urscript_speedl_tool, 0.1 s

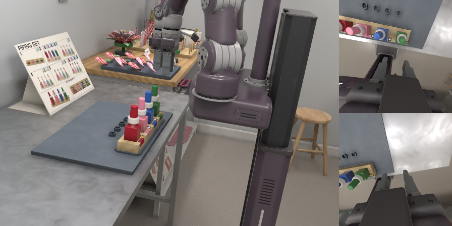R -9 388 1620, 0 100 0, 23 0 97, 42. L 28 354 1418, 0 100 -1, 23 1 97, 42. Base. Camera 596, 3 35 94, 100 -10 0

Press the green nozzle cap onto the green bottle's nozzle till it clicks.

halt
